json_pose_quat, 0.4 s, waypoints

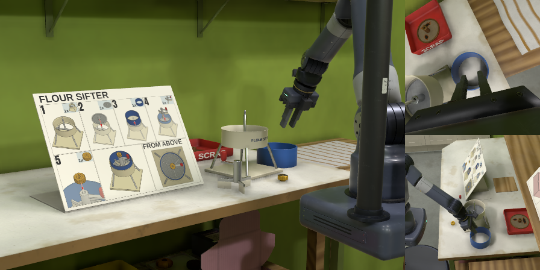R 534 -79 136, 47 5 -88, 3 -100 -5, 26. Base. Camera -968 1071 408, 86 -48 -16, -49 -87 1
{"arm": {"position": [0.534, -0.079, 0.136], "rotation": [0.026, -0.970, -0.009, -0.243], "gripper": 0.026}, "base": [0.000, 0.000, 0.000]}

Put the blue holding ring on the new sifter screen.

{"arm": {"position": [0.547, -0.120, 0.106], "rotation": [-0.029, -0.972, 0.109, -0.205]}}
